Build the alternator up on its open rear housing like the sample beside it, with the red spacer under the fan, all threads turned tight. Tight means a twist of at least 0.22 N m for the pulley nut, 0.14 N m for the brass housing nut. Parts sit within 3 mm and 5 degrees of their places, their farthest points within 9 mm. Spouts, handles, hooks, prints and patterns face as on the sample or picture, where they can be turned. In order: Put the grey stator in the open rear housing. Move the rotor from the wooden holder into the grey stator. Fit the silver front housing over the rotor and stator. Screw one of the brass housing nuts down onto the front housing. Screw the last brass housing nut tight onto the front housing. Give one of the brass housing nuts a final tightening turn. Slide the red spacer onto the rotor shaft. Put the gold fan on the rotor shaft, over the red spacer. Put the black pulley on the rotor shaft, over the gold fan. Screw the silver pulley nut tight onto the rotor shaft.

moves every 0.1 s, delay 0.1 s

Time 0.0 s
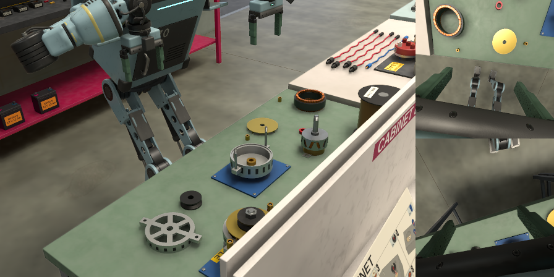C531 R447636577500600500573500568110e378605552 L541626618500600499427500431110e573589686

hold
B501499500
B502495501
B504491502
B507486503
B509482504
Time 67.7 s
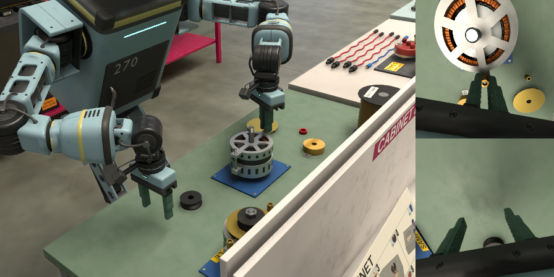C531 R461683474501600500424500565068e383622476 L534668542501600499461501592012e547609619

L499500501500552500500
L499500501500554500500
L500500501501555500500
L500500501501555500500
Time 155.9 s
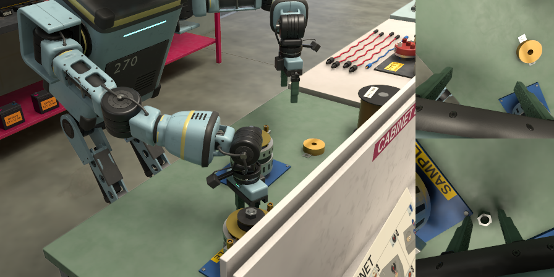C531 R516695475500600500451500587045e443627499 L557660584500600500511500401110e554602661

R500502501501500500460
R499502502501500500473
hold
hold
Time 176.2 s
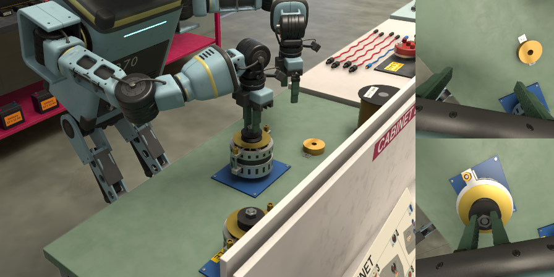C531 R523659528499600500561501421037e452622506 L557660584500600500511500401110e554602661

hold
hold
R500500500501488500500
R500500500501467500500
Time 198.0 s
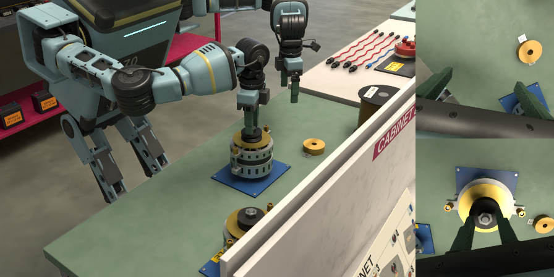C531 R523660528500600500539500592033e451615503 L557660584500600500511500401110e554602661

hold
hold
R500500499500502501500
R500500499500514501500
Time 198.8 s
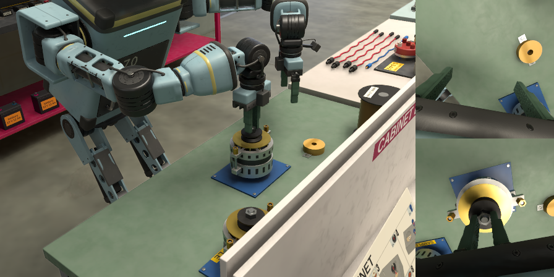C531 R523660528500600500574501567021e451616503 L557660584500600500511500401110e554602661

hold
hold
hold
R500499500500523500500
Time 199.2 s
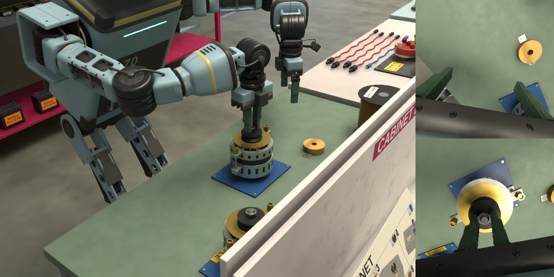C531 R523660528499600500578501563021e451616504 L557660584500600500511500401110e554602661

R500499500500545500500
R500499500500553500500e500504501
R500499500499556499500
R500500500499556500500
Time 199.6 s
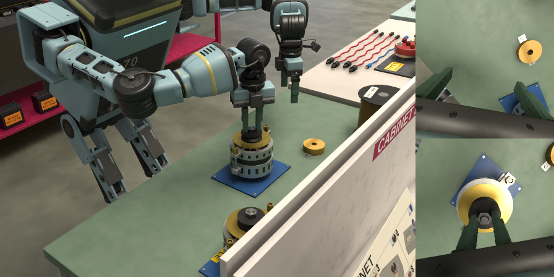C531 R523660528499600500600501497025e451618504 L557661584500600500511500401110e554603661

R500500501500556500500e500505502
R501500500500555499500
R501500500500551499500
R501500499500533500500
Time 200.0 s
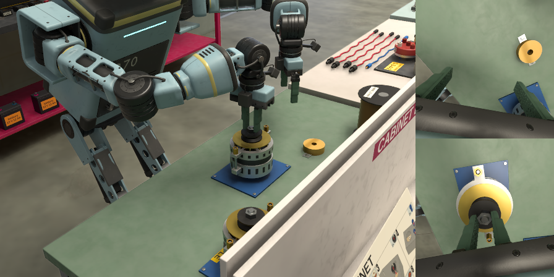C531 R523659529499600500569501428024e452621505 L557660584500600500511500401110e554603661

R501500499500514500500
hold
hold
R501500499500502500540
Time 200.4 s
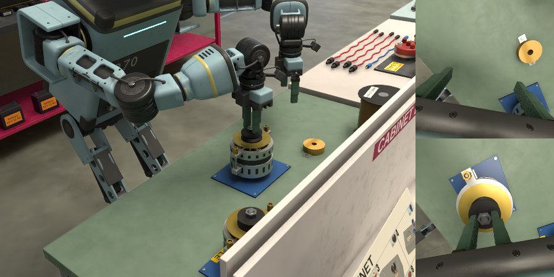C531 R523660529499600501561501421025e452621505 L557660584500600500511500401110e554603661

R501500499499502500540
R501500500500501500538
R500500501
hold
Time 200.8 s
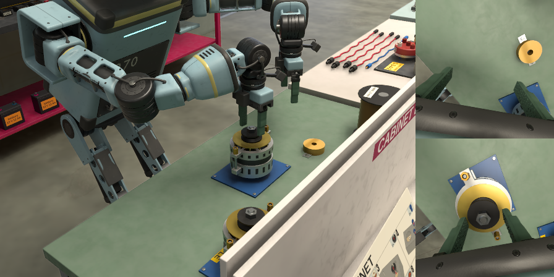C531 R523659528499600501560501420070e452621505 L557660584500600500511500401110e554603661

hold
R500499500
R499491500500498500500
R498482500500495500500
R492473499499491500500e497482491
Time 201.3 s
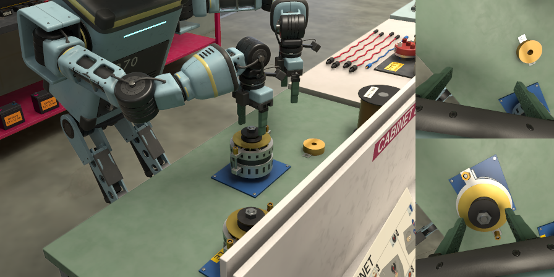C531 R523657528499600501562501421070e452619505 L557660584500600500511500401110e554603661

R485468497499486500500e492474484
R477469494500483500500e484471477
R471474493501483500500e479470474
R466481492501483500500e473472472
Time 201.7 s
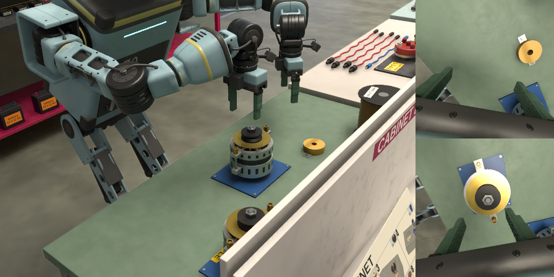C531 R515644527500600500577500436070e445607496 L557660584500600500511500401110e554603661

R463485491500483500500e471474474
R462490491500483501500e469477476
R463495492501484501500e468485478
R470501494501487501500
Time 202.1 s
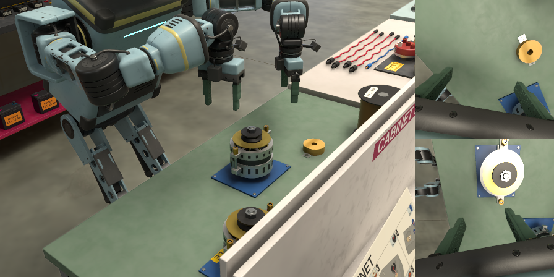C531 R499638524500600499591500458070e432598486 L557661584500600500511500401110e554603661

R480505495500490500500
R490505498
R497502499500498501500
hold
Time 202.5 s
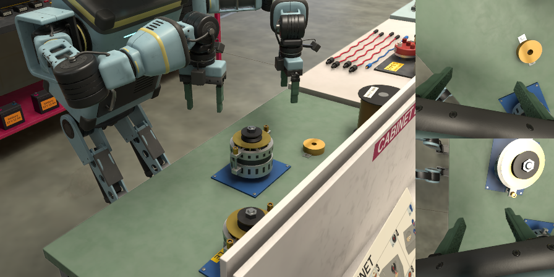C531 R492639523500600500595500469070e427599483 L557660584500600500511500401110e554603661

hold
hold
hold
hold
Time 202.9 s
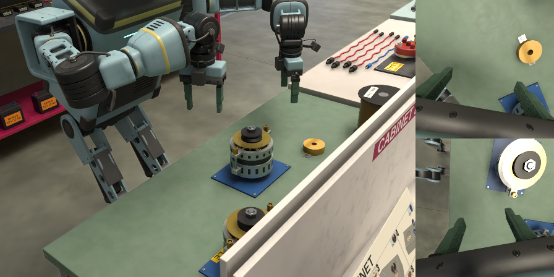C531 R492639522499600500595500470070e427599483 L557660584500600500511500401110e554603661

hold
hold
hold
hold
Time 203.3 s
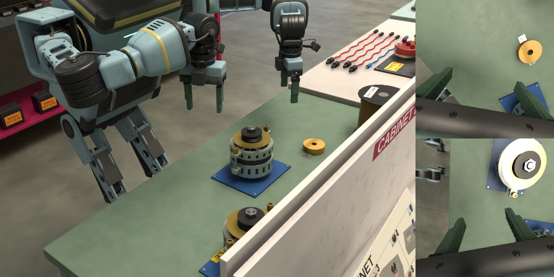C531 R492639522499600500595500470070e427599483 L557660584500600500511500401110e554603661

hold
hold
hold
hold
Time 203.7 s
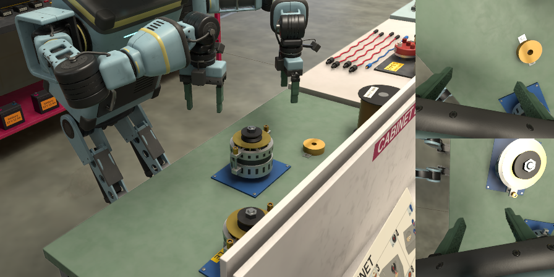C531 R492639522499600500595500470070e427599483 L557660584500600500511500401110e554603661

done
